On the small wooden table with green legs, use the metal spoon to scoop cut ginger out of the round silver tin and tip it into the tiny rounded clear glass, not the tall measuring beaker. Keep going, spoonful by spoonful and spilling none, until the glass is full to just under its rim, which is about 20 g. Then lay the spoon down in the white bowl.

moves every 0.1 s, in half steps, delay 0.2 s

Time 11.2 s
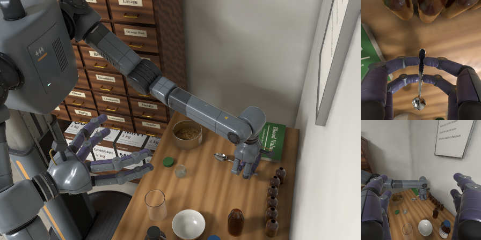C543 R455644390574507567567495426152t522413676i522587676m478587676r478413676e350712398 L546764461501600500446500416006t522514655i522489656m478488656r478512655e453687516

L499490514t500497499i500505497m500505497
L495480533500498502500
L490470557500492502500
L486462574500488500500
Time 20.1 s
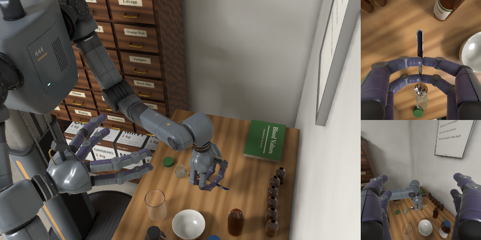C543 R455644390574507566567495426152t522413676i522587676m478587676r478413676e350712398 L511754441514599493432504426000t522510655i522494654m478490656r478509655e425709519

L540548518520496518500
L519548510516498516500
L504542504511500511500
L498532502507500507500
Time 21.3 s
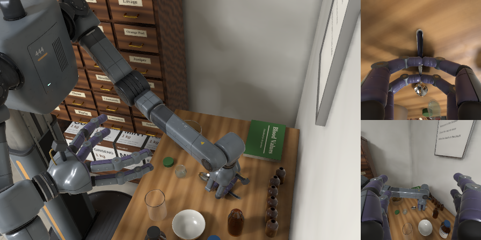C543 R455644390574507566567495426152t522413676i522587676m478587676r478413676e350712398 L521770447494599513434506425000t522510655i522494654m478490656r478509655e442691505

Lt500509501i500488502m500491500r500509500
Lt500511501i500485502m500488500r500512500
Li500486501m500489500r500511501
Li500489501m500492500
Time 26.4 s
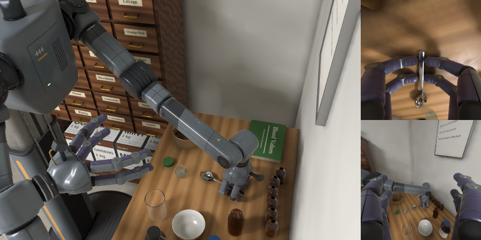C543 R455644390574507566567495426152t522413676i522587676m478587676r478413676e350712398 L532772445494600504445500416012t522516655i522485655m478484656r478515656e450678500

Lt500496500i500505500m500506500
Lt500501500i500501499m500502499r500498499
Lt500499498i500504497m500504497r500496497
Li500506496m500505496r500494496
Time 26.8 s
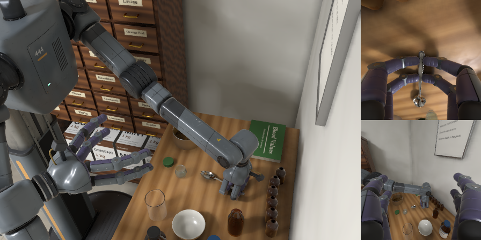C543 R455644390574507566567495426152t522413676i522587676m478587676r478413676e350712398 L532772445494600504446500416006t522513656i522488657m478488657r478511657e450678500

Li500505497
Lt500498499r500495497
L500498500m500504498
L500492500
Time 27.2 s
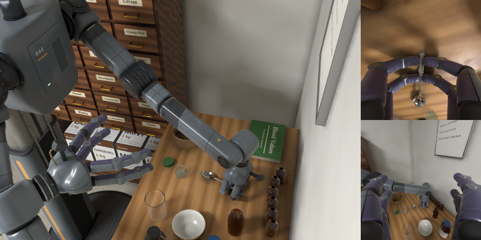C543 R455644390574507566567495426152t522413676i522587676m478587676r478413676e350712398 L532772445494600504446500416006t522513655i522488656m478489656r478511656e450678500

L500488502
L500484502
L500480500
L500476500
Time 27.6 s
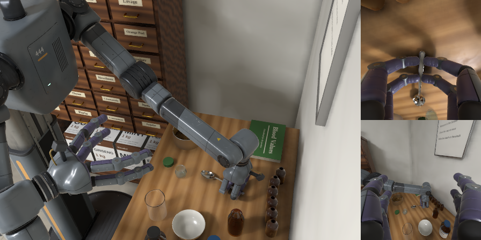C543 R455644390574507566567495426152t522413676i522587676m478587676r478413676e350712398 L532771445493600504445500416006t522513656i522488656m478489656r478511655e450679501

L498476500
L498474500
L500480500
hold
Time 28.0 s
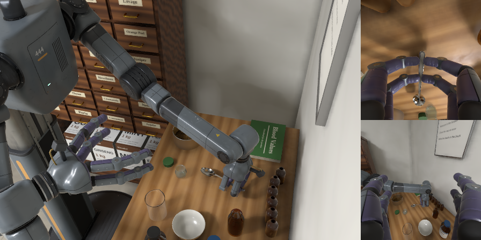C543 R455644390574507567567495426152t522413676i522587676m478587676r478413676e350712398 L532766445494600504445500416006t522513656i522488656m478489656r478511655e449682503

hold
hold
hold
L507494511i500505497r500496499
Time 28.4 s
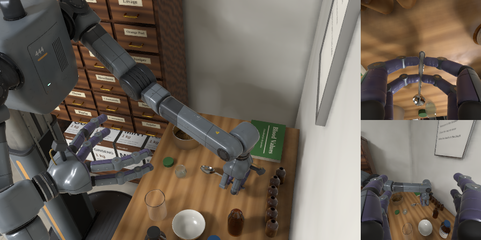C543 R455644390574507566567495426152t522413676i522587676m478587676r478413676e350712398 L532764445494600504445500416006t522513656i522488656m478489656r478511655e449683503

L519488526502498500500
L531480551504492500500
L537472571506488499500r500497499
L537466587506488495500e508530555
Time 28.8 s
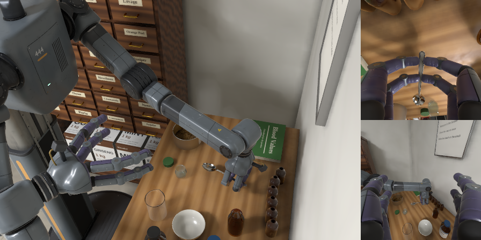C543 R455644390574507566567495426152t522413676i522587676m478587676r478413676e350712398 L535762449494600505447501415006t522513656i522488656m478489656r478510656e450682504

L530462591503488490500e495550565
L517460585500488484500e467564554
L504458574498488478500e445568534
L493458567495488474500e428568522
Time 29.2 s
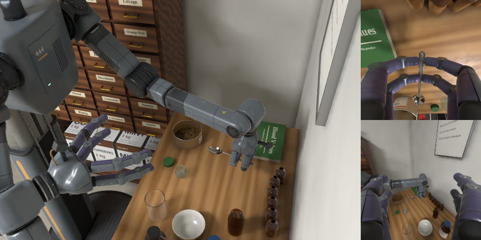C543 R456644390574507567567495426152t522413676i522587676m478587676r478413676e350712398 L543754467499600507455506411006t522513656i522488656m478489656r478510656e451689515

L483458564495488470500e413566515
L470458563495488468500e408564526
L462458560495490466500
L455460555494490464500
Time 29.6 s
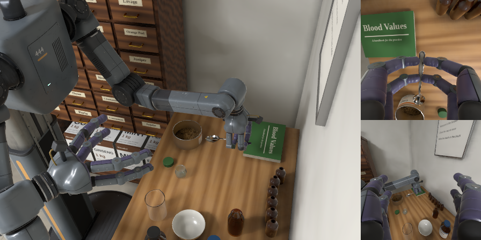C543 R455644390574507567567495426152t522413676i522587676m478587676r478413676e350712398 L541745482520598503465510407006t522514656i522488656m478489656r478510656e435705521

L449462550492490465500
L444466546492492465500
L440470542492492465500
L439476536493492467500
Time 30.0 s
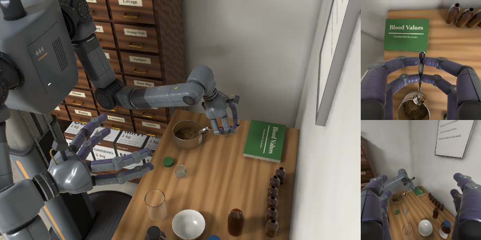C543 R456644390574507567567495426152t522413676i522587676m478587676r478413676e350712398 L532735494545589499475512404006t522514656i522488656m478489656r478510656e414717531

L445482528493494471500e399510553
L458490520496496478500e424502544
L475496511497498488500
L490498503499498494500
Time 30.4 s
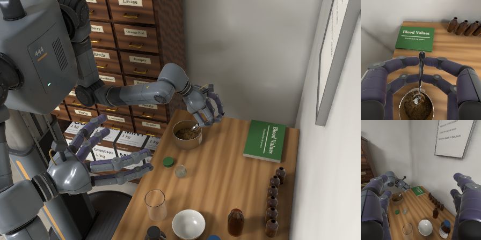C543 R455644390574507567567495426152t522413676i522587676m478587676r478413676e350712398 L520730502565576497483511402006t522514656i522488656m478489656r478511656e389721543

hold
L500500498500500500500
hold
hold
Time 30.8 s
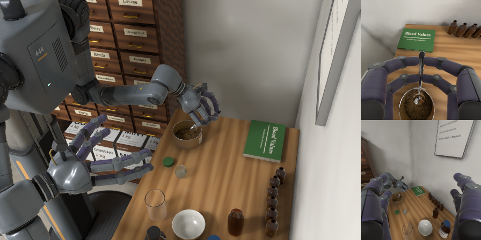C543 R456644390574507566567495426152t522413676i522587676m478587676r478413676e350712398 L518729503568573497484511402006t522514656i522488656m478489656r478511656e383721546

hold
L496506500498502496500
L492514503493504493500
L486522505491506489500
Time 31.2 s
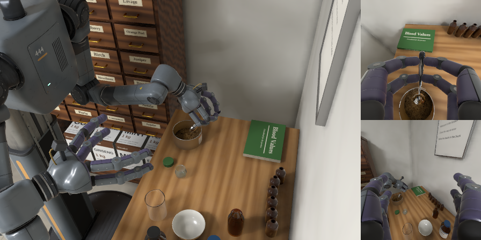C543 R455644390574507566567495426152t522413676i522587676m478587676r478413676e350712398 L518729503568573497484511402006t522514656i522488656m478489656r478511656e383721546

L483528506488506485500
L483532506491504487500
L488532503495502490500
L492532501497502494500
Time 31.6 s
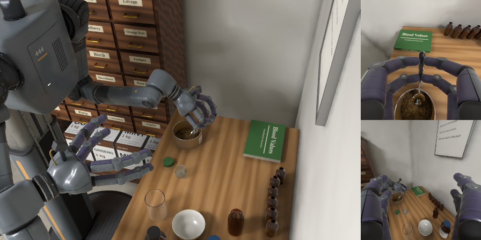C543 R455644390574507567567495426152t522413676i522587676m478587676r478413676e350712398 L515735503574566489481505402006t522514656i522488656m478489656r478511656e374719552

L490530503e482494516
L488520505500500504500e493498511
L484514506503500512500e504500502
L486510505506500516500t500497498m500503499e512502497
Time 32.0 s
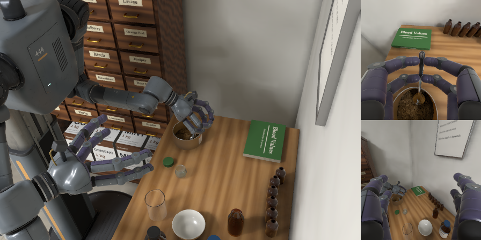C543 R456644390574507566567495426152t522413676i522587676m478587676r478413676e350712398 L513741504576564487480504402006t522514656i522488656m478489656r478511656e367718555

L486512503506500517500e516504494
L486514503506500517500e517506492
L486514503506500517500e517506492
L486514505506500517500
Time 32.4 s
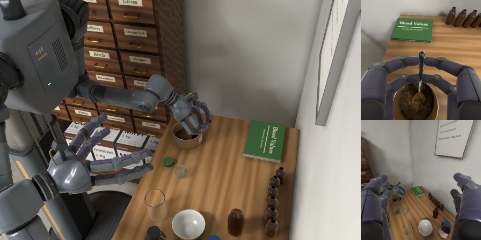C543 R455644390574507566567495426152t522413676i522587676m478587676r478413676e350712398 L510744505568572490480506402006t522514656i522488656m478489656r478511656e369718555

L486514505504500520500
L488514505504500518500
L492512503503500514500
L494494503501502508500
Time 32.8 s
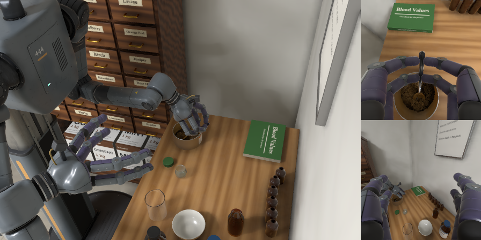C543 R455644390574507566567495426152t522413676i522587676m478587676r478413676e350712398 L506747506558581492479506403006t522514656i522488656m478489656r478511656e372719553

L494474503498502498500
L490462505495500488500
L486458505492500483500
L488462503494502481500e462488526
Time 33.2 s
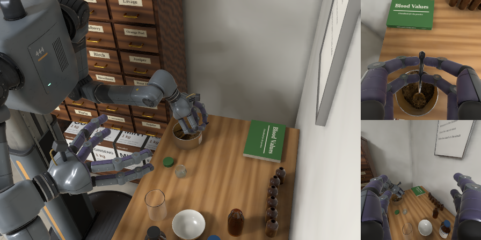C543 R456644390574507566567495426152t522413676i522587676m478587676r478413676e350712398 L505745507556582492477506403006t522514656i522488656m478489656r478511656e373719552

L492470503496502484500e472490523
L500478502497500492500e491496509
L506482501
L510486499500500504500
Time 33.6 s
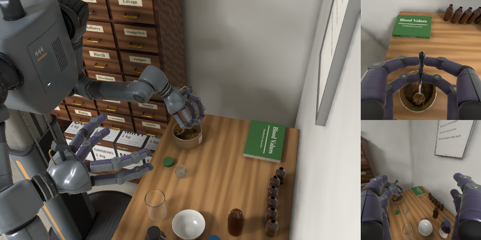C543 R455644390574507567567495426152t522413676i522587676m478587676r478413676e350712398 L503737507566574488477504403006t522514656i522488656m478489656r478511656e366717557

L512488499503500508500
L516492498505500512500
L522498496506500517500
L528504495509498525500
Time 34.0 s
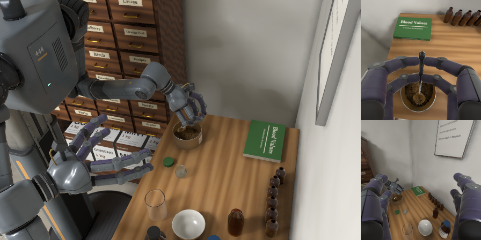C543 R455644390574507566567495426152t522413676i522587676m478587676r478413676e350712398 L505734507563577489477505403006t522514656i522488656m478489656r478511656e370718555

L532508495511498533500
L532510495512500535500
L531510491512500535500
L534514478511504533500e602490459
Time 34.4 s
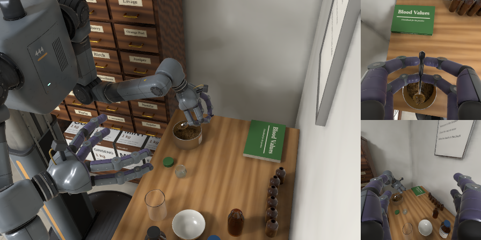C543 R455644390574507566567495426152t522413676i522587676m478587676r478413676e350712398 L511736506547588495477507403006t522514656i522488656m478489656r478511656e386721547

L540518460509510529500e599482464
L546516435508516519500
L545512413505524512500
L538512402503526510500
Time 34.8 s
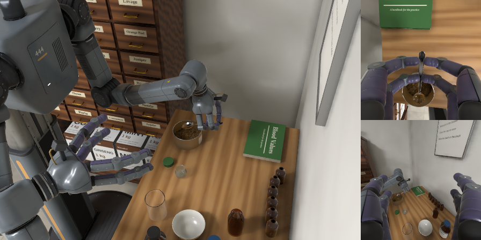C543 R455644390574507566567495426152t522413676i522587676m478587676r478413676e350712398 L518740500525597501470509405006t522514656i522488656m478489657r478511656e408719538

L530512398503526508500
L513512396503524506500
L497512396500522504500
L481512395500520502500e512482463
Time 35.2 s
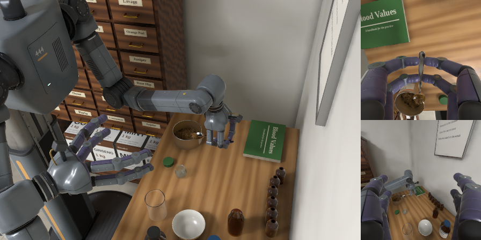C543 R456644390574507566567495426152t522413676i522587676m478587676r478413676e350712398 L525743481518598501454509412006t522514656i522488656m478489657r478511656e423713528

L469510397498518500500e502488466
L458510402496516500500e498494480
L451508411496512498500i500504498m500504497r500496497e497498492
L449506431496508496500e492504501
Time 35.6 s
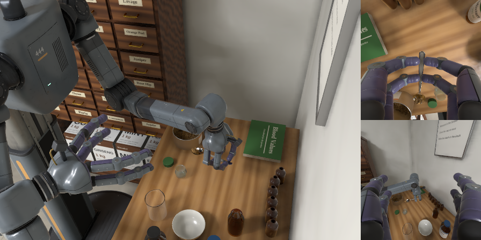C543 R456644390574507566567495426152t522413676i522587676m478587676r478413676e350712398 L522745458516599499441509420006t522514656i522488656m478489657r478511656e427708518

L452504449496506496500e495506511
L464502467e495506511
L478502482496500500500e492504505
L489502493
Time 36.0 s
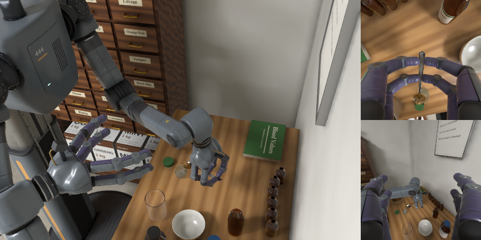C543 R455644390574507566567495426152t522413676i522587676m478587676r478413676e350712398 L511747441518598496435509424006t522513655i522488656m478489656r478511656e427708518

L498500498
L500498500500502500500
hold
hold
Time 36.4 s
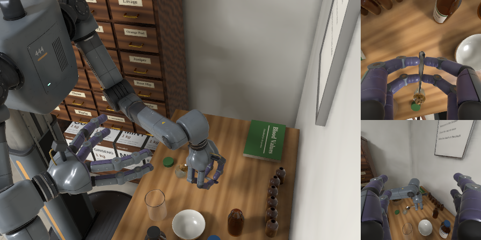C543 R455644390574507566567495426152t522413676i522587676m478587676r478413676e350712398 L509747439518598495435508424006t522513655i522488656m478489656r478511656e426709518

hold
hold
hold
L500498500498500498500
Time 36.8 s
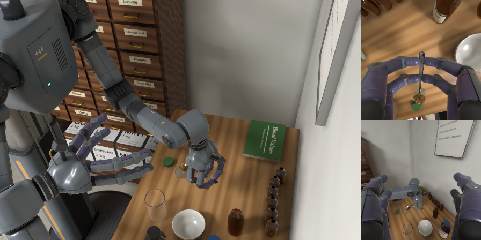C543 R455644390574507566567495426152t522413676i522587676m478587676r478413676e350712398 L509747439518598495435508425006t522513655i522488656m478489656r478511656e426709519

L498496502495500494500
L494494505493498491500
L493490507491498487500
L491484509488500483500
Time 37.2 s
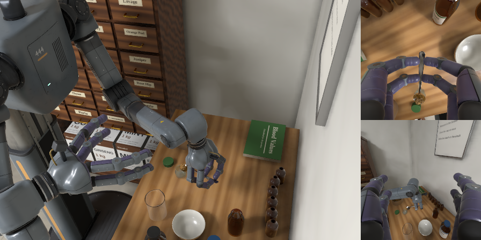C543 R456644390574507567567495426152t522413676i522587676m478587676r478413676e350712398 L509746439521598492435508424006t522513655i522488656m478489656r478511656e425709520

L489482511484500480500
L487480513482500480500
L486478516482500480500
L484476516480500478500
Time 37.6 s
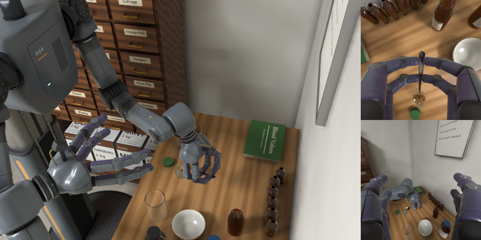C543 R455644390574507567567495426152t522413676i522587676m478587676r478413676e350712398 L507743441534592482437508423006t522513655i522488656m478489656r478511656e418714527

L482474516479500476500
L482474518480500478500e454516563
L482476518480500480500e456512561
L482480518482500480500e454508557
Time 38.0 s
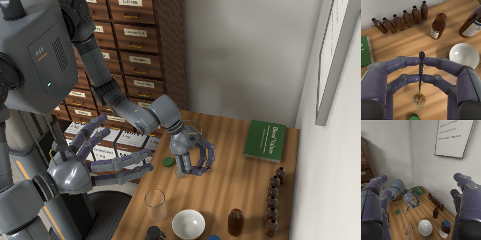C543 R455644390574507567567495426152t522413676i522587676m478587676r478413676e350712398 L504738443547583470438507422006t522513655i522488656m478489656r478511656e407719539

L482482516484500480500e453504553
L482482516482500482500e453500553
L482484518482500482500e451496553
L480484520482498480500e447494554
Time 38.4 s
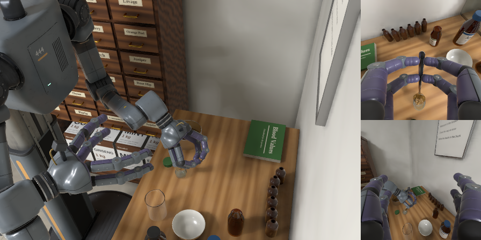C543 R455644390574507567567495426152t522413676i522587676m478587676r478413676e350712398 L500732447560569458439505421006t522513655i522488656m478489656r478511656e397721551

L476486523480498480500e441492554
L476488525480500478500e435488551
L476488523482500478500e432484543
L478492520482500480500
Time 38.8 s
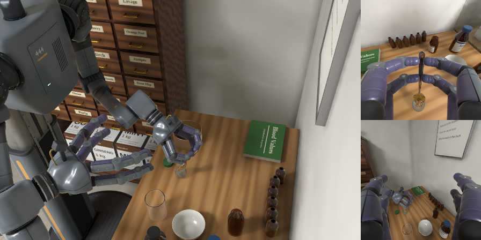C543 R455644390574507567567495426152t522413676i522587676m478587676r478413676e350712398 L496728452569552450440502420006t522513655i522488656m478489656r478511656e386720563

L480494518484500484500
L489498511491500489500
L498500504
hold
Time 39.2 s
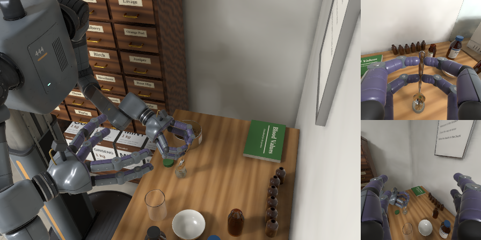C543 R455644390574507567567495426152t522413676i522587676m478587676r478413676e350712398 L491725455574538445440501420006t522513655i522488656m478489656r478511656e372716570

L504502500500500502500
L509502493507500507500
L516504484513500513500
L524506477520500520500
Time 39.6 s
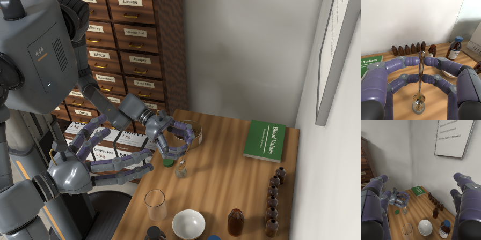C543 R455644390574507566567495426152t522413676i522587676m478587676r478413676e350712398 L492726455574537444440500420006t522513655i522488656m478489656r478511656e371716571

L529508473525500526500
L529510471525500528500e590516440
L527510473525500528500e584510433
L524510475525500528500e577504426
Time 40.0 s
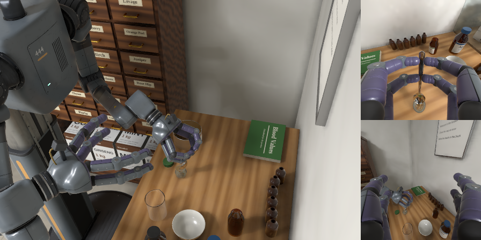C543 R455644390574507566567495426152t522413676i522587676m478587676r478413676e350712398 L496727451569552450440503420006t522513655i522488656m478489656r478511656e385719564

L522508478525500530500
L522508480525500530500
L524508481525500528500
L521504492525500526500
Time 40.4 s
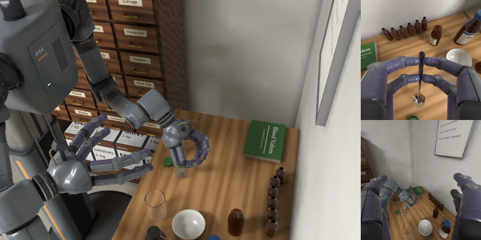C543 R455644390574507566567495426152t522413676i522587676m478587676r478413676e350712398 L502731446554576464439506421006t522513655i522488656m478489656r478511656e402721549

L519498512523498524500
L514492553516494518500
L507488588507492511500e505502528
L511490605502490504500
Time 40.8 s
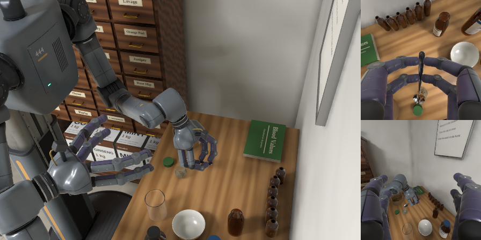C543 R456644390574507566567495426152t522413676i522587676m478587676r478413676e350712398 L506732447539590479438508422006t522513655i522488656m478489656r478511656e414717534

L517492609500486500500
L523494604495484494500
L526496600491482489500
L525496602488480483500e449508570
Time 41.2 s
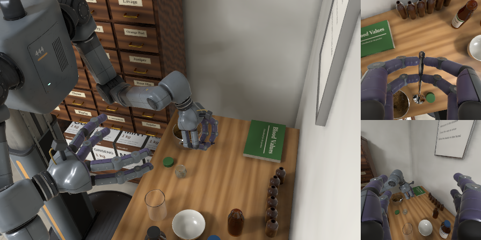C543 R455644391574507567567495426152t522413676i522587676m478587676r478413676e350712398 L509730470539591483445507417006t522513655i522488656m478489656r478511656e412718543

L520496600488480479500e441504572
L517500589490482477500e438500561
L515502569490484479500e442498546
L510502543494490484500
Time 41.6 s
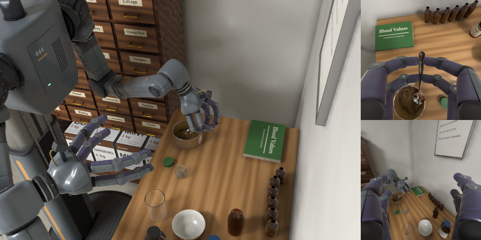C543 R455644390574507567567495426152t522413676i522587676m478587676r478413676e350712398 L515729491553583481459505409006t522513655i522488656m478489656r478511656e401720557

L504502522497494492500
L503502508500496496500
hold
hold
